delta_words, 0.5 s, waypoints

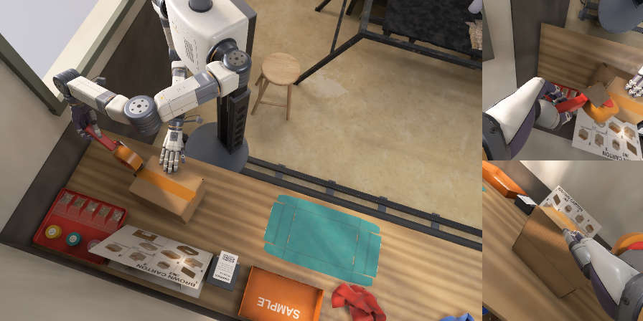R -208 1297 536, -4 93 -36, -10 -36 -93, 30, tips 55 104 75, 27 144 96, 5 154 101, -18 145 97, -40 123 85. L -479 1073 530, 42 50 -76, 43 -84 -32, 17, tips 17 -30 124, 21 -63 126, 5 -61 125, -12 -51 120, -27 -56 109. Base. Camera 2241, 6 92 38, 100 -6 0

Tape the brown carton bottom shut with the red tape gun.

R down 11 away 3 tipaway 3 close 15t500500500i500497504m498484514r500498502l500500500 L left 6 down 6 tipaway 3 tipleft 5 close 15t495461481i498528488m499511495r500502499l500500500 B500500500
